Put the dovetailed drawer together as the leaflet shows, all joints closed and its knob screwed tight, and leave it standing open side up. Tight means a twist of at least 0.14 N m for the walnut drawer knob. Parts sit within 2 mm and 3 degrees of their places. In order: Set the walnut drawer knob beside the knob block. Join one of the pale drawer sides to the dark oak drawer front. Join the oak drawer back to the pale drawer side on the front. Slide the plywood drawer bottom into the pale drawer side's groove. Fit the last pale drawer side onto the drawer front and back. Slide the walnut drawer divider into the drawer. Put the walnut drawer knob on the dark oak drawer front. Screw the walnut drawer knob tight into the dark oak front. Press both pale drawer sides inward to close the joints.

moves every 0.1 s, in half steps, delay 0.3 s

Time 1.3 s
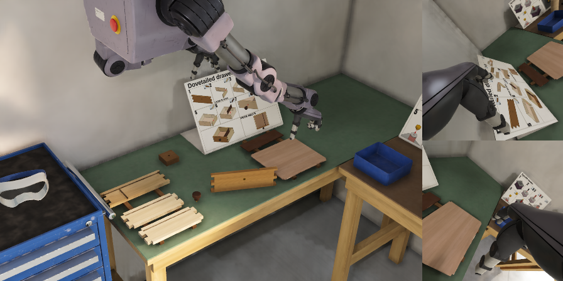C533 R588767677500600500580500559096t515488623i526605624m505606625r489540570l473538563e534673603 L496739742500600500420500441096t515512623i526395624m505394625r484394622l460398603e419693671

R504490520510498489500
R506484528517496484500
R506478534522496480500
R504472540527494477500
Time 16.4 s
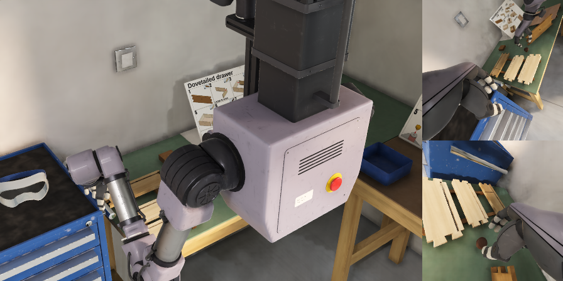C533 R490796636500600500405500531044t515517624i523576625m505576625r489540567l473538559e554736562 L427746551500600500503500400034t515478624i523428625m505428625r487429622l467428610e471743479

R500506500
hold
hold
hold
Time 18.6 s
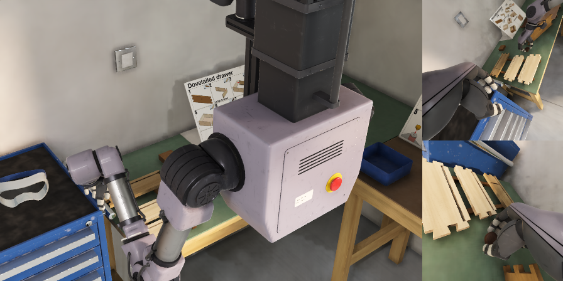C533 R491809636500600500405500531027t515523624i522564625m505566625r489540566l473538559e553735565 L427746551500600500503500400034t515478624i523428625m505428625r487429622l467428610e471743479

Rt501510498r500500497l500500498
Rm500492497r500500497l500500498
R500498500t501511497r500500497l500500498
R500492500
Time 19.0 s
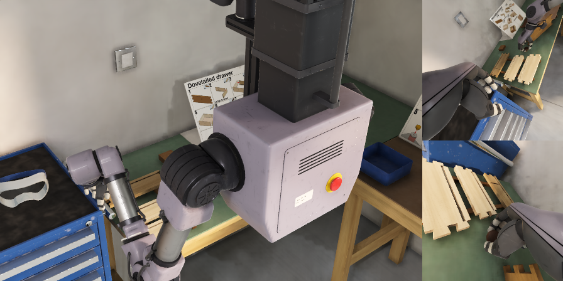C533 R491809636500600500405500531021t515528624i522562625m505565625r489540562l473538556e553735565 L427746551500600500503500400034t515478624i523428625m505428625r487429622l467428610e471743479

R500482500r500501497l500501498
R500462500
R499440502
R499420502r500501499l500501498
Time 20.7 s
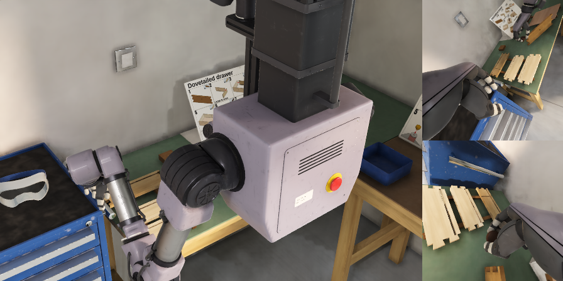C533 R491786636500600500405500531021t515528624i522562625m505564625r488543556l472540550e554737561 L427746551500600500503500400034t515478624i523428625m505428625r487429622l467428610e471743479

R529484535496552495500t505535484i499483493m500478489r500500499
R532490540498558496500t505536484i499483493m500477489
R534500544501562498500t506537482i499482492m500476488
R531512542504560498500
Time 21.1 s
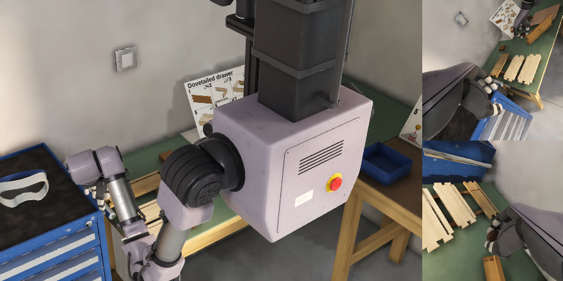C533 R495782641503600496418504557018t514530623i522560624m505565625r488543556l472540551e554737561 L427746551500600500503500400034t515478624i523428625m505428625r487429622l467428610e471743479

R525522537506552502500
R520524533508544503500
R516522522506532502500
R509518515504520501500
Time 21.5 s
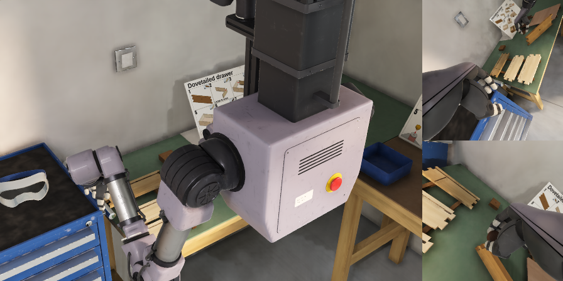C533 R502783650502600497448504585018t514530623i522560624m505565625r488543556l472540551e554737561 L427746551500600500503500400034t515478624i523428625m505428625r487429622l467428610e471743479

Rt505534485i499483494m500477489l500500499
R500504503t504527490i499487496m500481491r500501500
Rt504526491
Ri499487495
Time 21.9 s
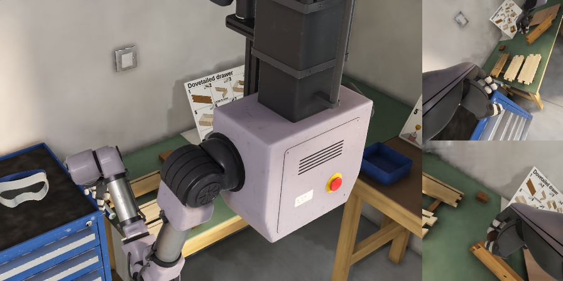C533 R504787653500600499462501592018t514530623i522560624m505565625r488543556l472540551e554737561 L427746551500600500503500400034t515478624i523428625m505428625r487429622l467428610e471743479

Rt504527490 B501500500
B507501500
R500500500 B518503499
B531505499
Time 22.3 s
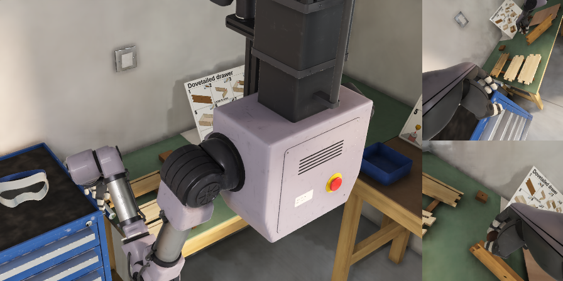C533 R504787653500600500462500592018t515529624i522560625m505564625r488544556l472540550e554737561 L427746551500600500503500400034t515478624i523428625m505428625r487429622l467428610e471743479

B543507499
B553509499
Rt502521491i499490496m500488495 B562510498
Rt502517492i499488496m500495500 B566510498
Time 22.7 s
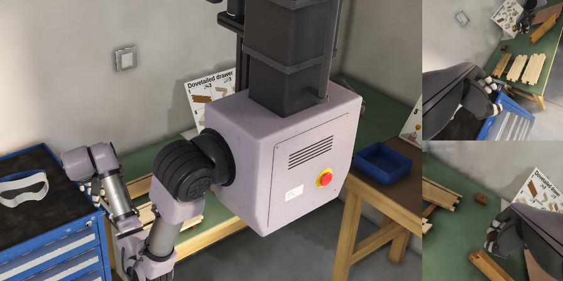C533 R498787659500600500462500593018t515529624i522560625m505564625r488544556l472540550e549737566 L421746557500600500503500400034t515478624i523428625m505428625r487429622l467428610e466743483

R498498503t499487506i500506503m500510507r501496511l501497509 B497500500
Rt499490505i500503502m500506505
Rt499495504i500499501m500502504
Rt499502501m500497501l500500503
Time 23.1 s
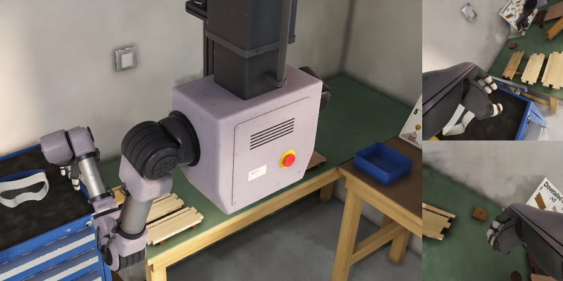C533 R480787678500600500462500593000t516546619i521554623m505549620r488543556l472540550e532737582 L403745576500600500503500400034t515478624i523428625m505428625r487429622l467428610e449743500

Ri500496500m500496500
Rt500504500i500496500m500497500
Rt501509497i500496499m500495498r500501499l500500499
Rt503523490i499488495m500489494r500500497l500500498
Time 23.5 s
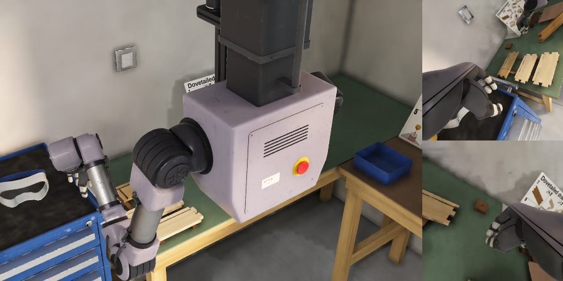C533 R487786670499600501462499593000t515540624i521554625m505553625r489540566l473537559e539737576 L410745568499600501503501400035t515478624i523428625m505428625r487429622l467428610e455743494

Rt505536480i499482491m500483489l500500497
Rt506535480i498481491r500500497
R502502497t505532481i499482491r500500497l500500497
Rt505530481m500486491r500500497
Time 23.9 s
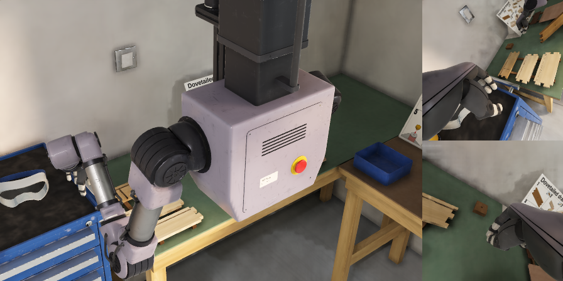C533 R488787670500600500462500593000t515545623i521552625m505548624r489540564l473537558e538737577 L410746568500600500503500400035t515478624i523428625m505428625r487429622l467428610e454743495

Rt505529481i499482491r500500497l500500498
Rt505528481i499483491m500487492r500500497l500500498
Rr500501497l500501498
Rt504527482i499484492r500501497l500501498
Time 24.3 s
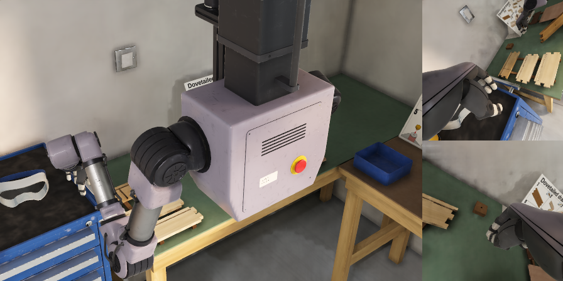C533 R488787669500600500462500593000t515547622i521553625m505548623r489540561l473537555e538737577 L410746568500600500503500400035t515478624i523428625m505428625r487429622l467428610e454743495

Rt503522486i499487494m500490494r500501497l500501498
Rt502514491i499491497m500494497l500501498
Rt500506496i500496499m500498500r500501498l500501498
Rt499498499i500501501m500503502r500501498l500501498
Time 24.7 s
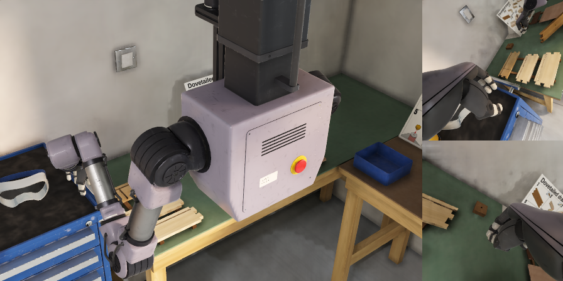C533 R488787669500600500462500593000t515547621i521553625m505548623r488541557l473538553e538737577 L411746568500600500503500400035t515478624i523428625m505428625r487429622l467428610e454743495

R504500501501500498500t499495500i500503501m500505502
R513502503504496495500t499489501i501510502m500512503r500499502l500499502
R528506506508492489500t499479502i501516502m500519503r500498508l501498505
R548512509516484479500t500476502i502519500m500523501r500501509l500498508
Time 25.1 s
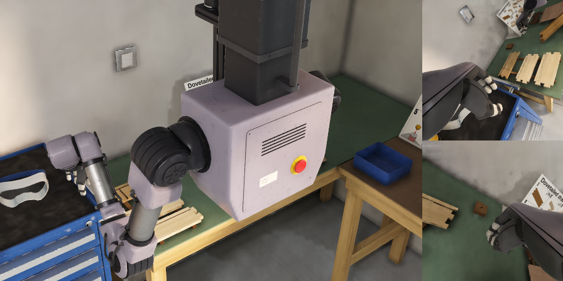C533 R488787669500600500462500593000t515543621i521554626m505549624r488542555l472539550e538737577 L411746568500600500503500400035t515478624i523428625m505428625r487429622l467428610e454743495

R567516511521478469500i501515500r500499509
R584518511528474461500t501492501i501508499m500508499l500500504
R590516514530472457500i500502499l500500502
R584514511527472458500t500501501
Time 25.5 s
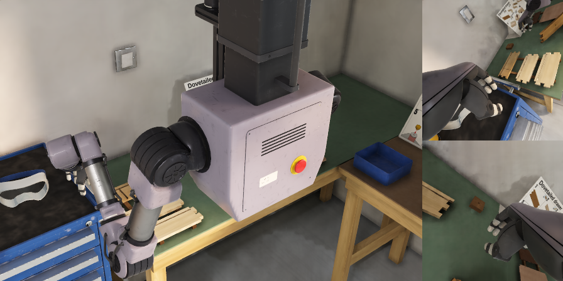C533 R496788671510599508455497589034t514522623i523571627m505571627r489541562l473537556e540738576 L411746568500600500503500400035t515478624i523428625m505428625r487429622l467428610e454743495

R570510511521476463500m500499499
R548506506515482474500
R528504503509490484500t500501500i500499499
R513502500i500499500
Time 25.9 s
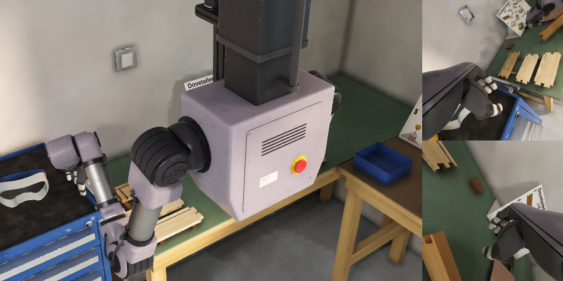C533 R514791674535589530438498578042t514518624i523575626m505575626r489540566l473537559e550742571 L411746568500600500503500400035t515478624i523428625m505428625r487429622l467428610e454743495

R504500501501498498500i500499500
Rt501502501i500499500m500499500
hold
B501499500
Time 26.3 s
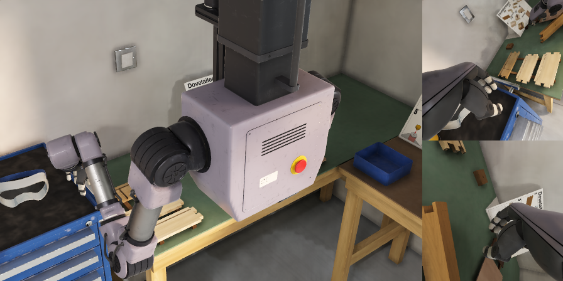C533 R519792675541583538433500574040t514519624i523574626m505574625r489540566l473537559e554743570 L411746568500600500503500400035t515478624i523428625m505428625r487429622l467428610e454743495

B505492502
B513480505
B521466508
B529456510
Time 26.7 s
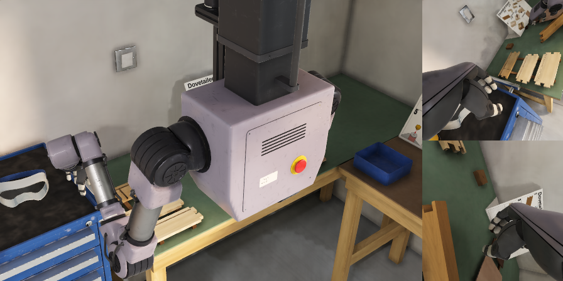C533 R519792675541583538432500574038t515521625i523573625m505573625r489540566l473537559e554743570 L411746568500600500503500400035t515478624i523428625m505428625r487429622l467428610e454743495

B533450512
B535447513
B533449513
B530454511
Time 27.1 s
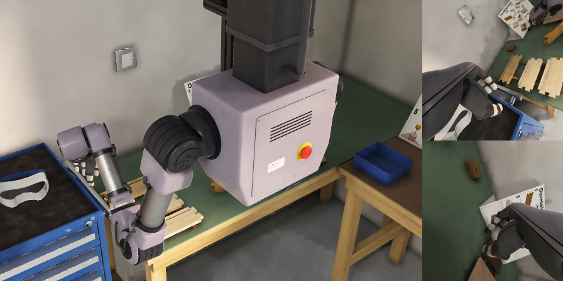C533 R522792691540583539431500572038t515521625i523573625m505573625r489540566l473537559e558743583 L415746581500600500505500400035t515478624i523428625m505428625r487429622l467428610e459743506

B525462509
B517474506
B509486504
hold
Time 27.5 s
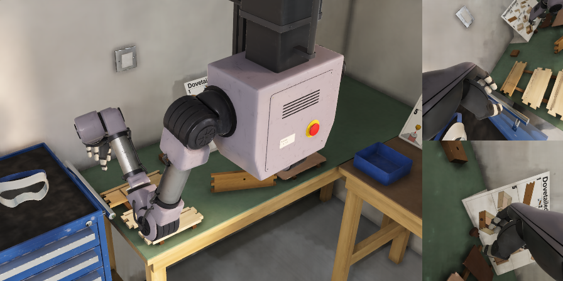C533 R524791714539583540428500570038t515521625i523573625m505573625r489540566l473537559e564743608 L421746600500600500509500400035t515478624i523428625m505428625r487429622l467428610e468743528

hold
R498502496
hold
hold
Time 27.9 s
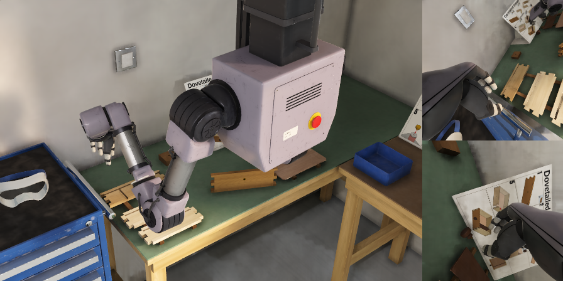C533 R524792719538583540428500569038t515521625i523573625m505573625r489540566l473537559e566743616 L422746605500600500510500400035t515478624i523428625m505428625r487429622l467428610e471743535

hold
hold
R500506500 L500506500
R500514500e500516500 L500516500e500516500
R500522500e500524500 L500522500e499524502
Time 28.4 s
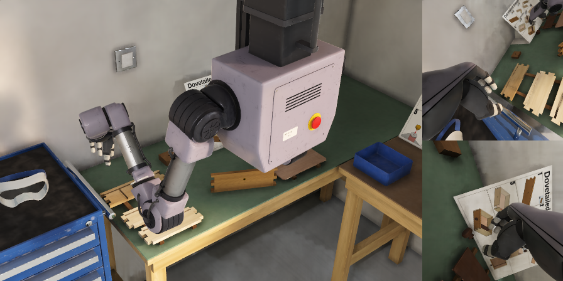C533 R523792719538583540428500569038t515521625i523573625m505573625r489540566l473537559e565743616 L422746604500600500510500400035t515478624i523428625m505428625r487429622l467428610e471743535

R500518500e500522500 L500516500e497522503
hold
L500500500
hold
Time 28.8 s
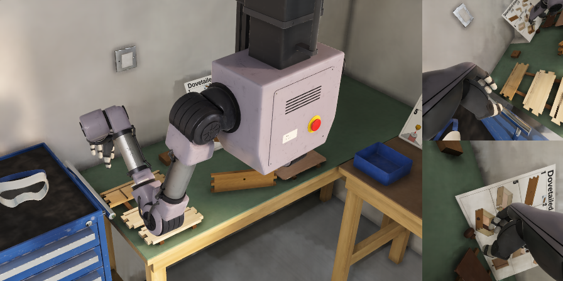C533 R524794719538583540428500569038t515521625i523573625m505573625r489540566l473537559e565746616 L422749604500600500510500400035t515478624i523428625m505428625r487429622l467428610e471745535

hold
hold
R500506500502500501500
R499514502505500504500
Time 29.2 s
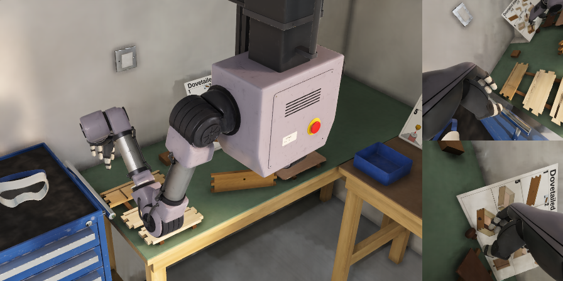C533 R523795719538583540428500569038t515521625i523573625m505573625r489540566l473537559e565747616 L422749604500600500510500400035t515478624i523428625m505428625r487429622l467428610e470746535

R499524502509500505500
R497532503512498508500
R497540503513498509500
R497538503513498509500
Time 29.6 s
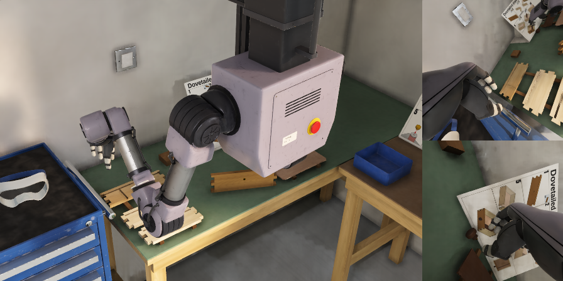C533 R523797719537583542428498569038t515521625i523573625m505573625r489540566l473537559e566747616 L422749604500600500510500400035t515478624i523428625m505428625r487429622l467428610e471746535

R496530502510498506500
R497520500506498505500
R499510502
R502504501502500501500
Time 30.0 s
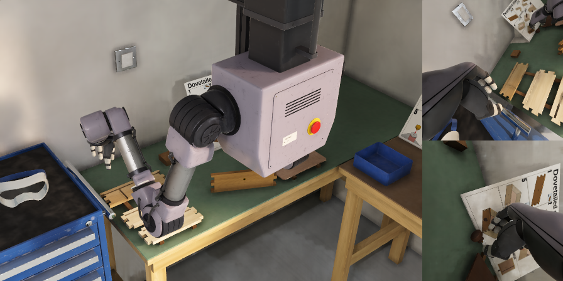C533 R523803720533581549427488568038t515521625i523573625m505573625r489540566l473537559e567747616 L422749604500600500510500400035t515478624i523428625m505428625r487429622l467428610e471746535

hold
hold
R500506500
R500512500
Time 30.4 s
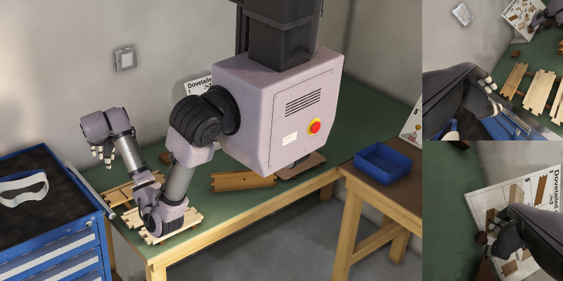C533 R522806720530580552427484567038t515521625i523573625m505573625r489540566l473537559e568747616 L422749604500600500510500400035t515478624i523428625m505428625r487429622l467428610e471746535

R500518500
R501520498
R501520498
R500520497t500503500i500498500m500498500
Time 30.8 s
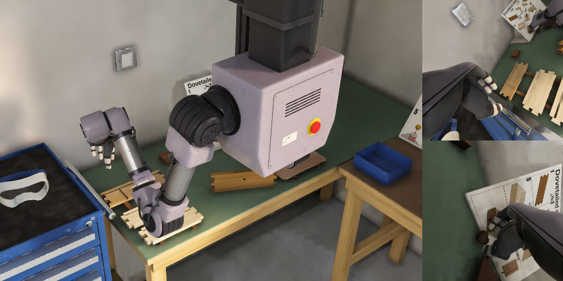C533 R522808720531580552427485567038t515521625i523573625m505573625r489540566l473537559e568747617 L422749604500600500510500400035t515478624i523428625m505428625r487429622l467428610e471746535

R498516499t500506500i500495500m500495500
R500510500m500495500
Rt500506500i500495500m500495500
R500502500t500506500i500495500m500495500
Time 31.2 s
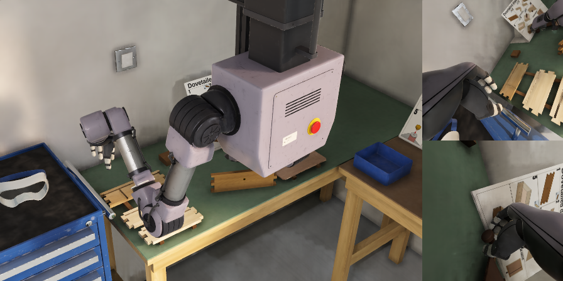C533 R522812720531580552427485567035t515522625i523572625m505572625r489540566l473537559e568747618 L422749604500600500510500400035t515478624i523428625m505428625r487429622l467428610e471746535

R497502500t500500499i500498500m500497500
Rt500506498i500498499m500498499
Rt501512497i500496499m500496498r500500497l500501498
R500500500t502517495i500494498m500494497l500500497
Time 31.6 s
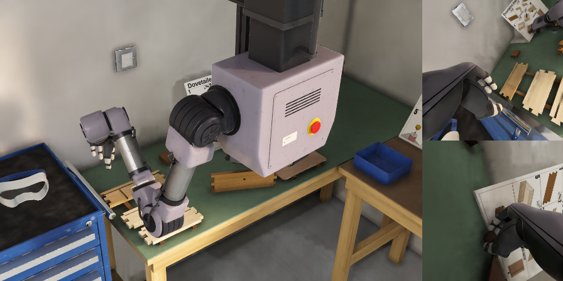C533 R522813720531580552427484567027t515526625i522568626m505567626r489540566l473537559e568747619 L422749604500600500510500400035t515478624i523428625m505428625r487429622l467428610e471746535

Rt502515496r500500497
Rt502515496i499493498m500493497r500500497l500500498
Ri499492498r500500497l500500498
Rm500493498l500500498
